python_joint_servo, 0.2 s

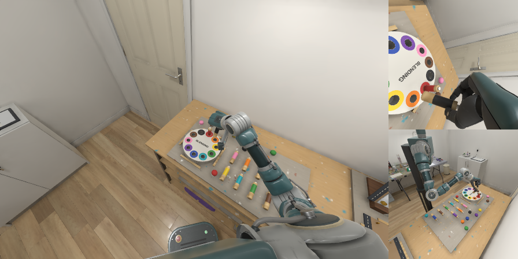R joints 12 33 -11 117 25 -72 -30, 546 -227 185, 38 -39 -84, 72 70 0, 8, tips 15 31 124, 15 62 125, 6 45 63, -10 43 56, -22 42 51. Torso joints 861. Base. Camera 127 -19 716, 62 -12 -78, -19 -98 0
arm.servo_j([0.205, 0.572, -0.194, 2.047, 0.435, -1.253, -0.532])
arm.gripper.move(0.008)
arm.move_thumb(0.015, 0.031, 0.124)
arm.move_index(0.015, 0.062, 0.125)
arm.move_middle(0.006, 0.045, 0.063)
arm.move_ring(-0.010, 0.043, 0.056)
arm.move_little(-0.022, 0.042, 0.051)
torso.move(0.861)
base.move(0.000, 0.000, 0.000)

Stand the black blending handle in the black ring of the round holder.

arm.servo_j([0.305, 0.437, -0.375, 1.968, 0.087, -1.181, -0.520])
arm.gripper.move(0.000)
arm.move_thumb(0.016, 0.043, 0.121)
arm.move_index(0.017, 0.049, 0.121)
arm.move_little(-0.021, 0.041, 0.052)
